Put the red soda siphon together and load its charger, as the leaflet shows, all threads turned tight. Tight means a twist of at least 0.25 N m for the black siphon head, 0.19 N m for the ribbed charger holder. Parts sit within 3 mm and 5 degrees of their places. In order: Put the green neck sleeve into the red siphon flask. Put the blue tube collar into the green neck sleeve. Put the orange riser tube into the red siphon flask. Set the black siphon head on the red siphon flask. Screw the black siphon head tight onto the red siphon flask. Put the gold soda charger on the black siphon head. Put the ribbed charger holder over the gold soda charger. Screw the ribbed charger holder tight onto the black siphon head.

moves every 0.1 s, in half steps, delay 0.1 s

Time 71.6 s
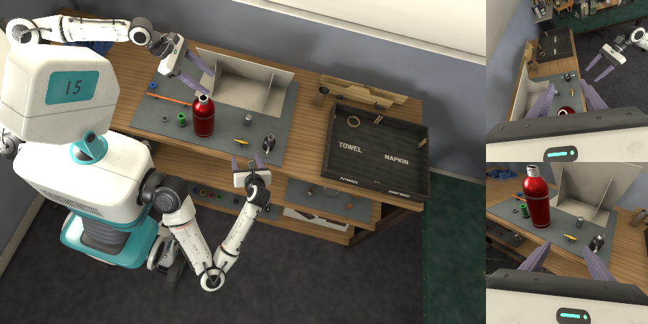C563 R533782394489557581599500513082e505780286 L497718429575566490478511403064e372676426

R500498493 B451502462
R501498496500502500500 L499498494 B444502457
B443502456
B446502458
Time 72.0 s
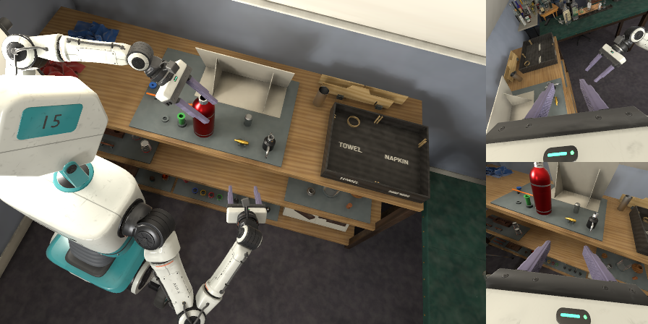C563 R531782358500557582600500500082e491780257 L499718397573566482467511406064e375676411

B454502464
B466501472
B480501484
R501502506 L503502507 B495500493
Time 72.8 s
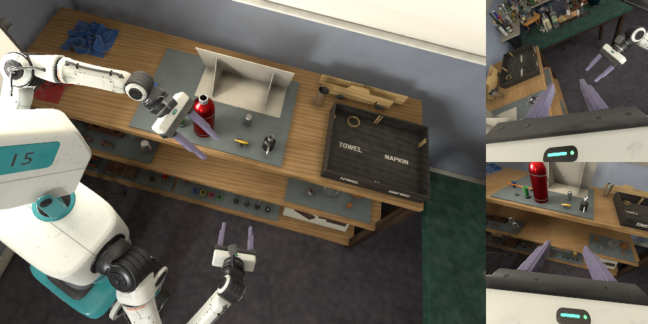C563 R527782326511557581599500486082e472780227 L501718369570566472454511412064e378676396

R501502498 B520499457
B524499449
L501500498 B527499442
R500500500 L501500498500502500500 B530498436
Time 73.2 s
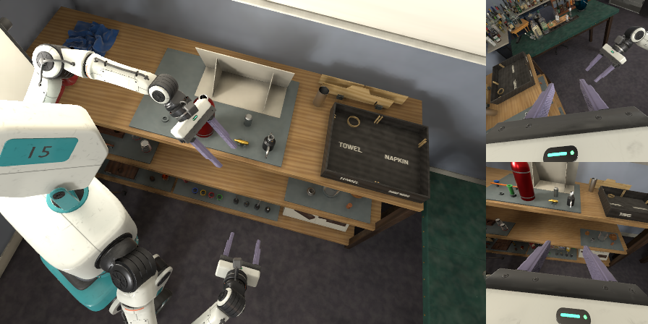C563 R534782315522557579596500473082e466780225 L515718361565566463442511419064e396676405

B533498431
B535497427
B537497423
R501500498 B538497421
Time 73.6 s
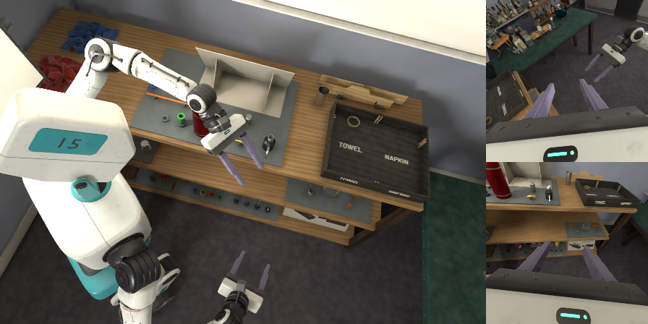C563 R543782296539557572588500453082e457780223 L534718345555566449426511434064e426676414

B538497420
B538497421
L499500497 B537498422
B536498424
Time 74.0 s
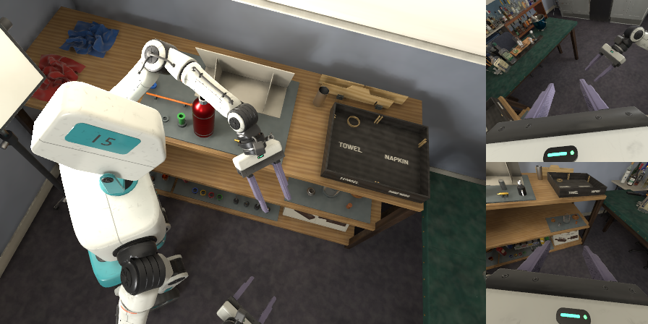C563 R548782273555557561574500433082e447780224 L551718323541566437412511454064e463676416

B535498427
B533498432
L500500500 B530498438
B527498444
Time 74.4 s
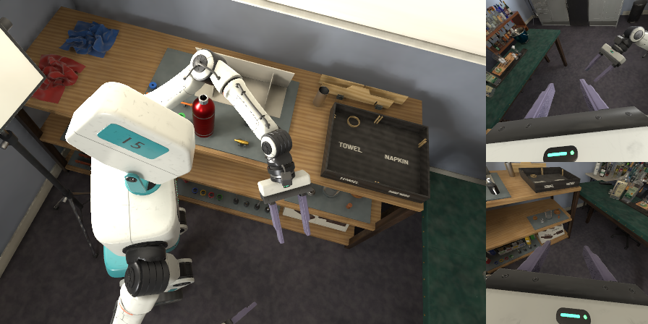C563 R547782252567557547557500418082e438780226 L561718300526566430404511474064e496676410

B523499451
B519499459
R501500503 L501500503 B515499468
B511500477
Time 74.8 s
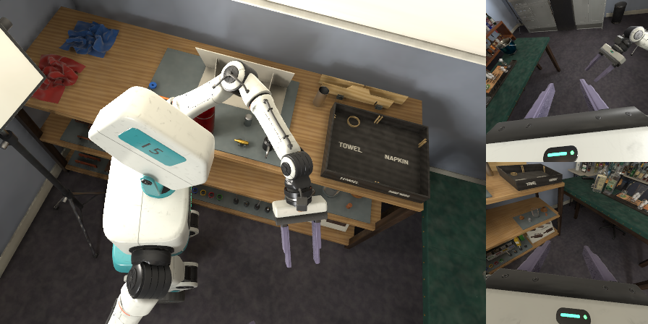C563 R544782239573557537545500411082e432780229 L565718284516566427401511488064e518676401

B507500486
R501498503 L499498504500498500500
B500500503
B500500511
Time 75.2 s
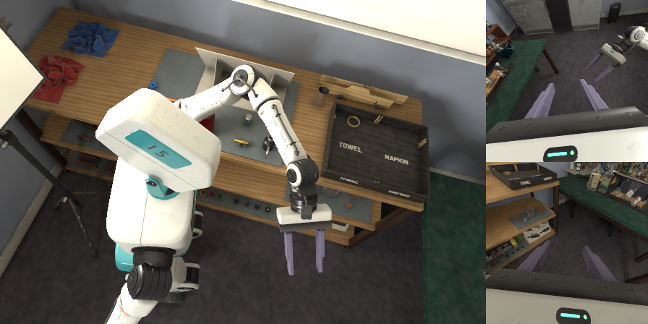C563 R544782236574557535542500409082e430780230 L566718281514566426401511491064e524676398

B500500519
B500500526
B500500532
B501500539
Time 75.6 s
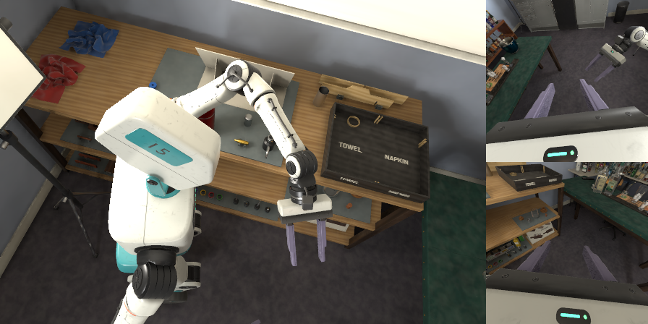C563 R551782244571557540549500413082e439780228 L569718290520566428402511483064e519676404

R502500501 L502500501 B500500545
R502500501500498500500 B500500551
B500500557
R500500500 B500500562
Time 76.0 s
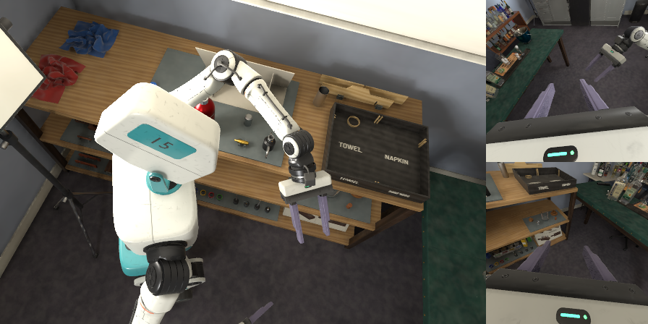C563 R562782257565557550561500421082e451780227 L575718305529566431405511470064e511676411

B500500567
L499500502 B500500571
R499500502 B500500574
B500500577
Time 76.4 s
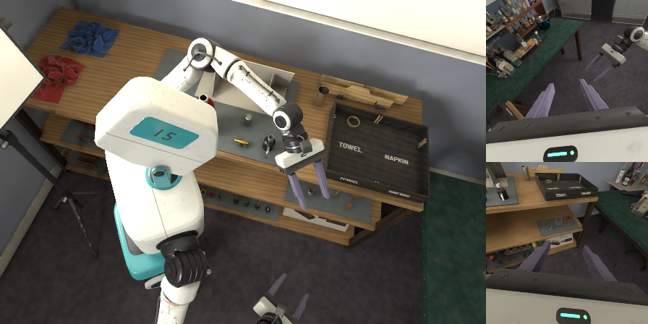C563 R576782282553557563576500435082e473780228 L578718332543566438413511451064e494676421

B500500580
R500500500 B500500581
B500500582
B500500583
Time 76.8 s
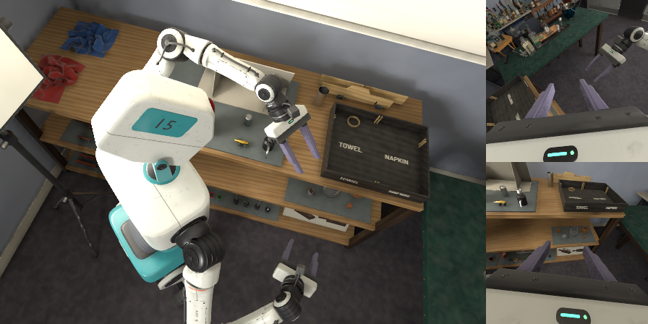C563 R585782314536557574590500456082e498780236 L575718362557566451428511431064e472676428

B500500582
B500500581
B500500580
B500500578
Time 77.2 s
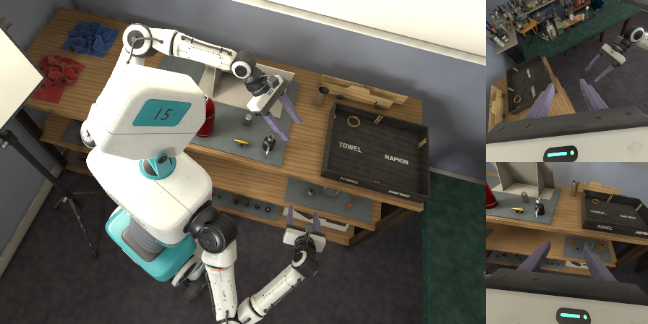C563 R586782347516557580598500480082e521780251 L564718392567566467447511416064e448676430

B500500575
B500500571
B500500567
B500500563
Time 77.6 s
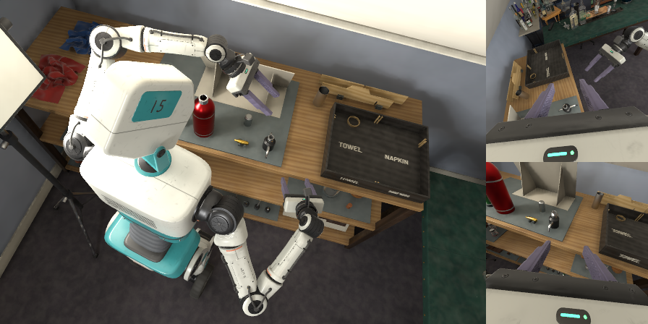C563 R580782377498557582600500502082e539780269 L548718415573566483468511406064e426676426

B500500558
B500500552
R501500498 B500500546
L501500498 B500500540
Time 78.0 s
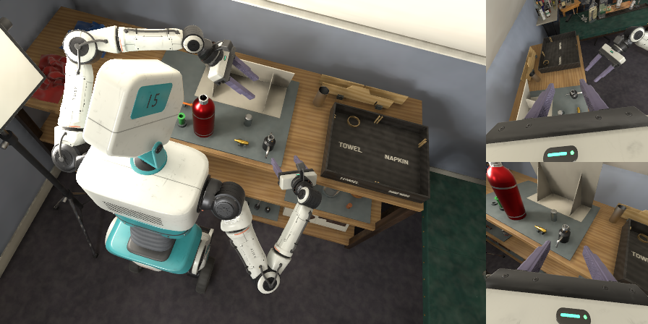C563 R571782398484557580598500520082e549780285 L533718430575566496485511402064e410676420

B500500534
B500500527
R501500498 B500500520
L503500499 B500500512
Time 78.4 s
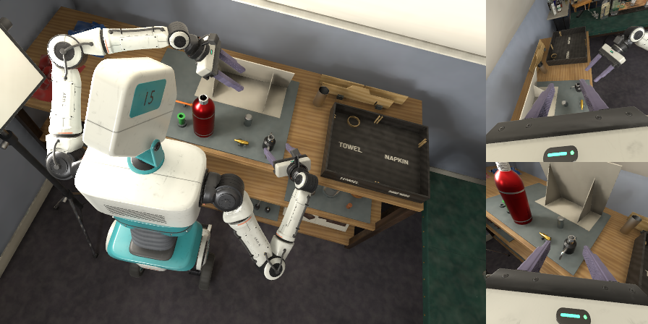C563 R564782409476557578596500529082e554780295 L523718437575566503494511401064e401676414

R501500498 B500500505
hold
hold
hold
hold
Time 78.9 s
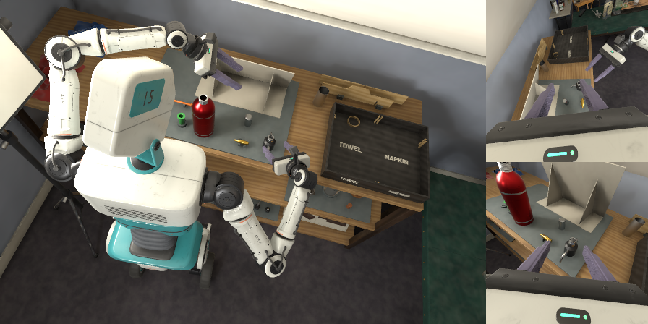C563 R563782410475557578595500530082e555780298 L522718438575566504496511401064e400676413

hold
L499504494498502499500
L498508489496504499500
L495512487494508498500e491528523
L493516483492510497500e484540533
L491520482488510496500e483546535
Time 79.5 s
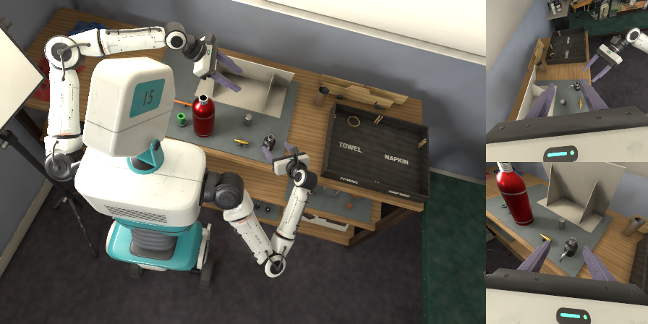C563 R563782410475557578595500530082e555780298 L522719436576565500492508401064e398679416

L488518479488512496500e481552535
L482518480487514494500e477562537
L479516485488512492500e471572538
L472516491490512490500e466580535
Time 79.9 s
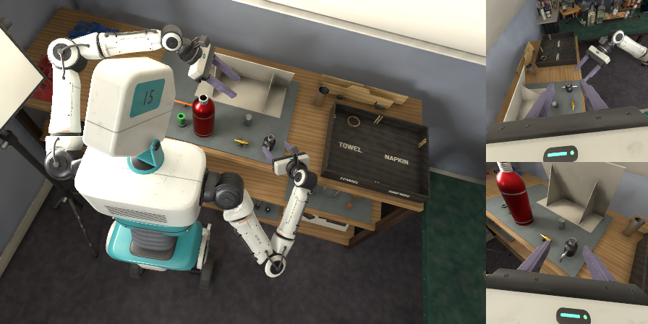C563 R563782410475557578595500530082e555780298 L519723432577562487484500401064e394690423

L465516498488510489500e468588532
L461516507488508489500e461594524
L455518515491504489500e463596518
L449524525494500488500e457598509
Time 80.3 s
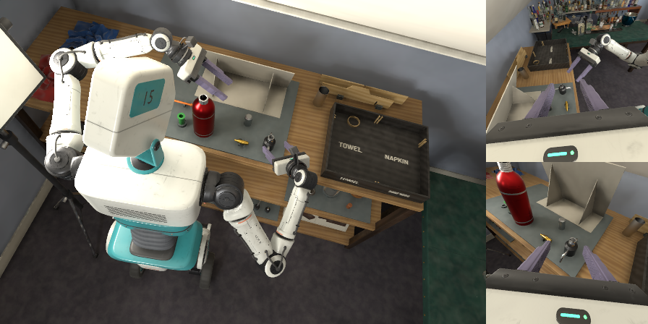C563 R563782410475557578595500530082e555780298 L511727432581554477477494403064e386709430

L443530533494498488500e457602502
L438536540494494491500e457600492
L433542544496490495500e455592484
L429548546498488496500e454588475
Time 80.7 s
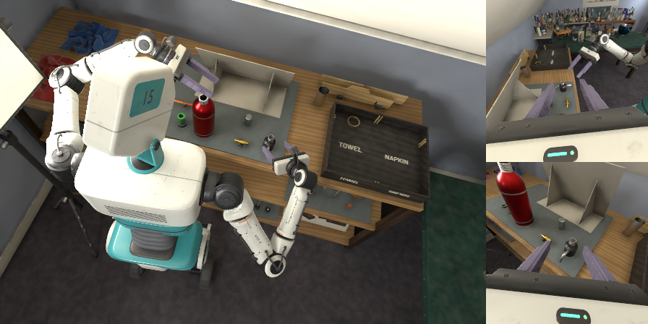C563 R563782411475557578595500530082e554780298 L499733439585546477478491403064e376731431

L427552547498488499500e457582470
L425556545499486502500e461574466
L426558541498484503500e460564463
L429558536499484504500e463554462
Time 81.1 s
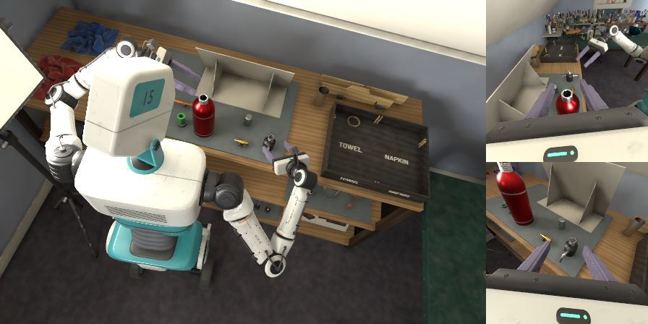C563 R563782411475557578595500530082e555780298 L483744449588545485488490401064e367749424

L432556531500486507500e467546463
L439552526500486507500e472538466
L445546520500488507500e476530469
L453538516500490507500e481522475
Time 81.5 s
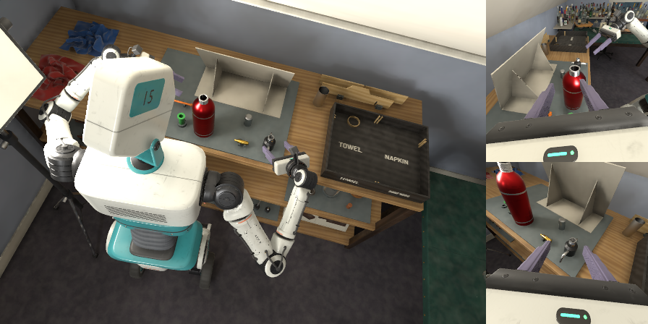C563 R563782410475557578595500530082e555780298 L468757456587548495500490401064e359760416

L466528511498494506500e486516481
L477520506499496504500e491510489
L487510505
hold
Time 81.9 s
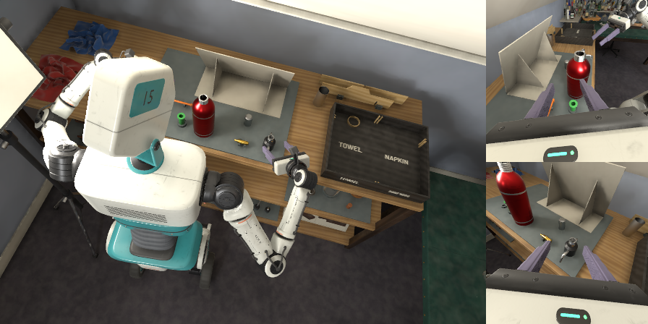C563 R563782410475557578595500530082e555780298 L459763459586552500506489401064e355764411

L500500500
hold
hold
L502522494501496503500
L506546487504492505500
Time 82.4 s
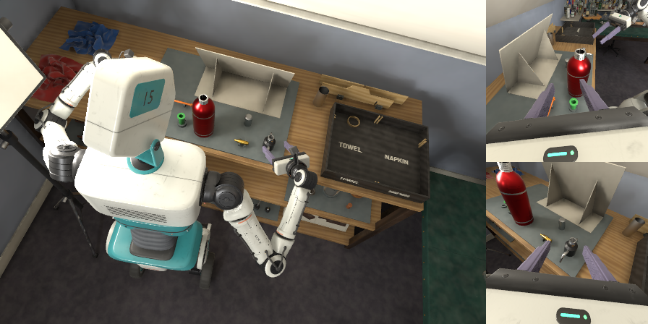C563 R563782410475557578595500530082e555780298 L459764459585552500506490401064e355764411

L508568481507488507500
L508582478508486510500
L509582477508486510500
L508574478506488509500
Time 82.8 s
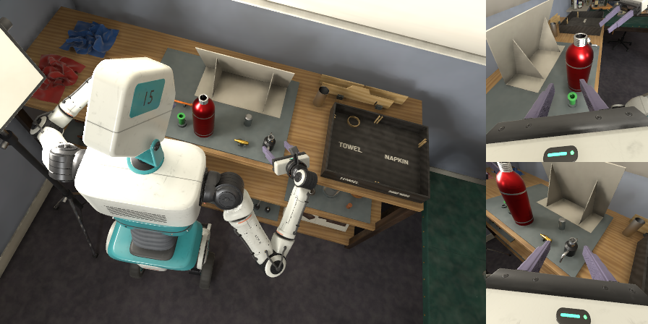C563 R563782410475557578595500530082e555780298 L460778455582557509515494401064e352768405

L504556483505492506500
L502536489504494505500
L502518494
hold
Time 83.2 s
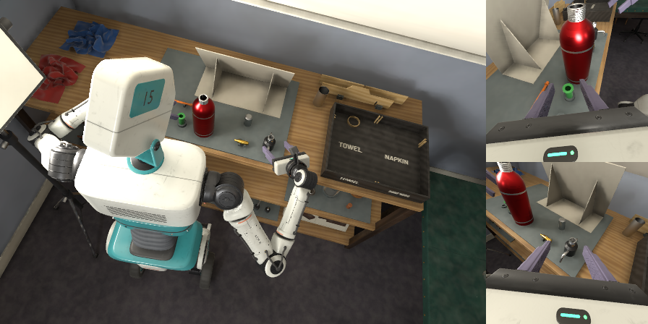C563 R563782410475557578595500530082e555780298 L461790452578560518522500403064e350772400

hold
hold
L513520506
L525538510
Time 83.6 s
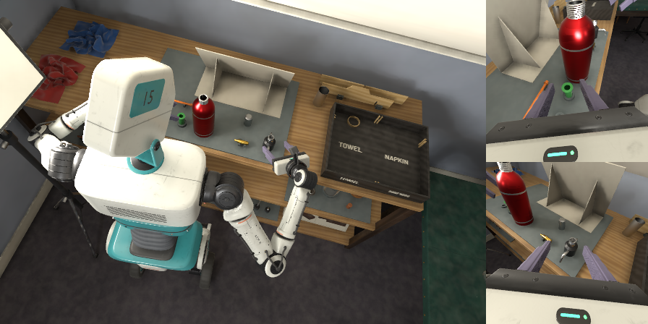C563 R563782410475557578595500530082e555780298 L462791452578561518523500403064e350773399

L526542508501502498500
L523534506
L512520504
L504506501
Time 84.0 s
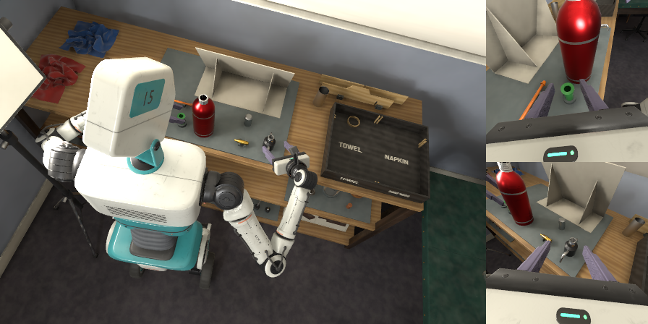C563 R563782410475557578595500530082e555780298 L467800453578560517522500402064e354777399

hold
L500500500500500500460
L500500500500500500460
L500500500500500500460
hold
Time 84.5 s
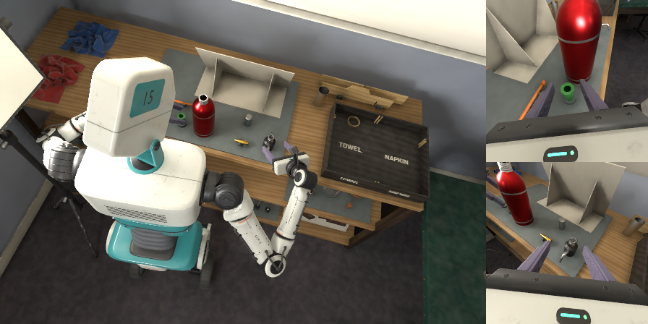C563 R563782410475557578595500530082e555780298 L467800453578560517522500402058e355777399

L500500500500500500460
L500500500500500500490
L500500500500500500490
L500500500500500500490
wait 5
L499472502
L501444503
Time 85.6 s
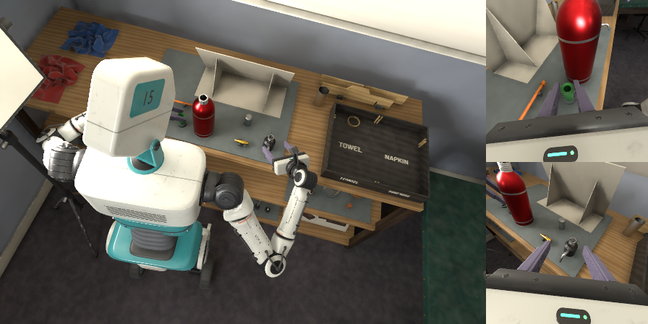C563 R563782410475557578595500530082e555780298 L467800453578560517522500402034e355777399

L510424507499506502500
L521412512500512500500
L525404517500516500500
L528402519500518500500
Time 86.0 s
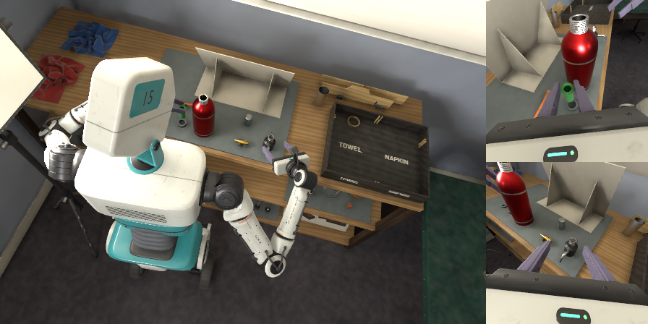C563 R563782410475557578595500530082e555780298 L469784455579560514518500402034e358772407

L530402520500518500500
L528402522500518500500
L527402521500518500500
L528404519501518498500
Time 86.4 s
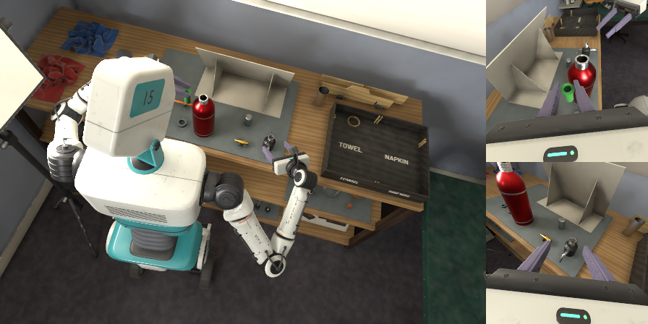C563 R563782411475557578595500530082e555780298 L476763459580560503504500400034e370761420

L532406510501520498500
L537414496500526500500
L540440474502532501500
L539470454502534501500
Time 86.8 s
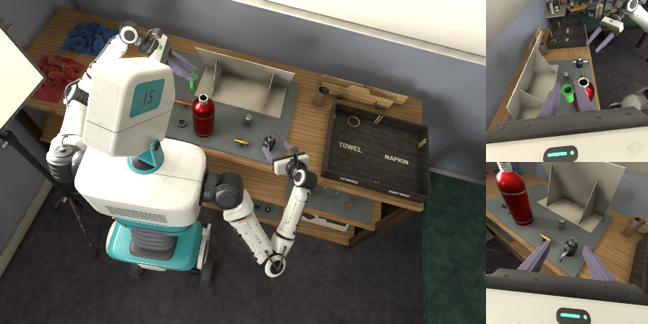C563 R563782410475557578595500530082e555780298 L482742461579560489486500401033e383747430

L535490446501534498500
L530500446501532498500
L522504457500524500500
L513502470499516502500
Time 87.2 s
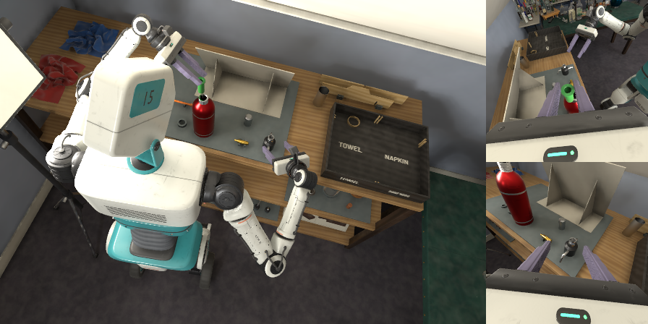C563 R563782410475557578595500530082e555780298 L490738450574560470461501408033e394742432

L506500485
hold
L500500500
hold
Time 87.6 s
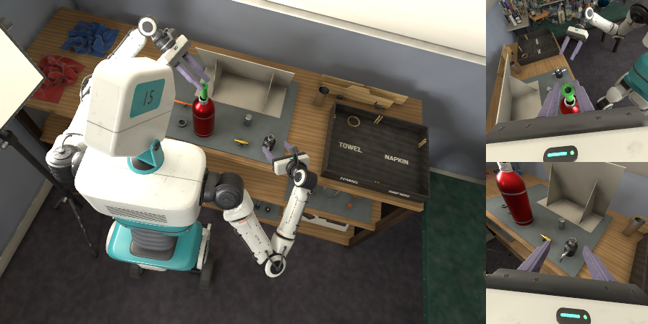C563 R563782410475557578595500530082e555780298 L492738446571561464455500411033e397741432

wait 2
L499504502502500504500
L499508502506500509500
L502512501504500508500
L502520501502500504500
